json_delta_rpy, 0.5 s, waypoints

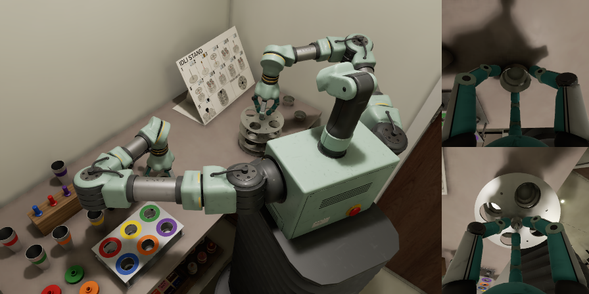R 460 -79 165, 2 2 -100, -93 -36 -2, 26, tips 0 -17 146, 18 12 146, -20 13 147. L 386 350 31, 0 0 -100, 82 -57 0, 56, tips 0 36 147, 32 -18 147, -31 -18 147. Base. Camera -360 479 969, 63 -30 -72, -39 -92 4

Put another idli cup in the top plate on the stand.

{"right": {"position": {"x": 12.7, "y": -49.2, "z": 24.1}, "rotation": {"roll": 0.0, "pitch": 0.5, "yaw": -0.4}, "grip": 0.52, "thumb": {"thumb_x": 0.0, "thumb_y": -27.1, "thumb_z": 1.2}, "index": {"index_x": 21.2, "index_y": 10.6, "index_z": 0.0}, "middle": {"middle_x": -19.7, "middle_y": 10.3, "middle_z": 0.1}}, "left": {"position": {"x": -0.2, "y": 0.5, "z": 0.3}, "grip": 0.25, "thumb": {"thumb_x": 0.0, "thumb_y": -5.0, "thumb_z": -0.3}, "index": {"index_x": -6.1, "index_y": 3.6, "index_z": 0.0}, "middle": {"middle_x": 3.8, "middle_y": 3.0, "middle_z": -0.3}}, "base": {"forward": 0.0, "left": -0.1, "turn_left": 0.0}}
